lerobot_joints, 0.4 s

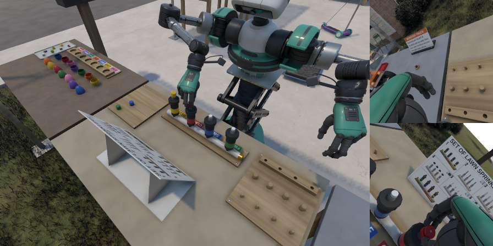R joints 124 37 -103 111 -108 65 -117, 533 -29 168, 2 -2 -100, 95 30 1, 18, tips 14 27 124, 24 59 125, 6 61 125, -10 41 60, -22 41 55. L joints 95 95 -63 119 69 -88 57, 458 455 218, 0 0 -100, -81 -58 0, 51, tips 15 -14 124, 24 -79 125, 7 -79 126, -10 -40 66, -21 -39 59. Torso joints 180. Base. Camera 991 375 699, -48 -48 -73, -67 74 -3
{"right_j1.pos": 123.6, "right_j2.pos": 36.7, "right_j3.pos": -102.9, "right_j4.pos": 111.1, "right_j5.pos": -107.5, "right_j6.pos": 65.2, "right_j7.pos": -117.1, "right_grip.pos": 19, "right_thumb_x.pos": 14.4, "right_thumb_y.pos": 26.8, "right_thumb_z.pos": 124.1, "right_index_x.pos": 24.1, "right_index_y.pos": 58.7, "right_index_z.pos": 125.1, "right_middle_x.pos": 5.8, "right_middle_y.pos": 61.5, "right_middle_z.pos": 125.3, "right_ring_x.pos": -10.3, "right_ring_y.pos": 41.0, "right_ring_z.pos": 60.4, "right_little_x.pos": -21.7, "right_little_y.pos": 40.6, "right_little_z.pos": 54.6, "left_j1.pos": 95.2, "left_j2.pos": 95.1, "left_j3.pos": -63.4, "left_j4.pos": 118.8, "left_j5.pos": 68.8, "left_j6.pos": -87.5, "left_j7.pos": 56.9, "left_grip.pos": 53, "left_thumb_x.pos": 15.3, "left_thumb_y.pos": -13.7, "left_thumb_z.pos": 124.4, "left_index_x.pos": 23.9, "left_index_y.pos": -79.2, "left_index_z.pos": 125.4, "left_middle_x.pos": 6.8, "left_middle_y.pos": -79.3, "left_middle_z.pos": 125.7, "left_ring_x.pos": -10.0, "left_ring_y.pos": -40.0, "left_ring_z.pos": 66.1, "left_little_x.pos": -21.5, "left_little_y.pos": -39.1, "left_little_z.pos": 59.3, "t1.pos": 179.8, "forward.pos": 0.0, "left.pos": 0.0, "turn_left.pos": 0.0}

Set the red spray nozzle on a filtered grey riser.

{"right_j1.pos": 123.5, "right_j2.pos": 36.6, "right_j3.pos": -103.0, "right_j4.pos": 111.1, "right_j5.pos": -107.7, "right_j6.pos": 65.1, "right_j7.pos": -117.0, "right_grip.pos": 22, "right_thumb_x.pos": 14.4, "right_thumb_y.pos": 24.9, "right_thumb_z.pos": 124.3, "right_index_x.pos": 24.0, "right_index_y.pos": 60.5, "right_index_z.pos": 125.5, "right_middle_x.pos": 5.8, "right_middle_y.pos": 63.2, "right_middle_z.pos": 125.5, "right_ring_x.pos": -10.5, "right_ring_y.pos": 41.1, "right_ring_z.pos": 60.2, "right_little_x.pos": -21.3, "right_little_y.pos": 40.6, "right_little_z.pos": 54.6, "left_j1.pos": 95.2, "left_j2.pos": 95.1, "left_j3.pos": -63.4, "left_j4.pos": 118.8, "left_j5.pos": 68.8, "left_j6.pos": -87.5, "left_j7.pos": 56.9, "left_grip.pos": 53, "left_thumb_x.pos": 15.4, "left_thumb_y.pos": -13.3, "left_thumb_z.pos": 124.6, "left_index_x.pos": 23.9, "left_index_y.pos": -79.8, "left_index_z.pos": 125.5, "left_middle_x.pos": 6.8, "left_middle_y.pos": -79.5, "left_middle_z.pos": 125.8, "left_ring_x.pos": -10.0, "left_ring_y.pos": -40.0, "left_ring_z.pos": 66.3, "left_little_x.pos": -21.2, "left_little_y.pos": -39.1, "left_little_z.pos": 59.4, "t1.pos": 179.7, "forward.pos": 0.0, "left.pos": 0.0, "turn_left.pos": 0.0}
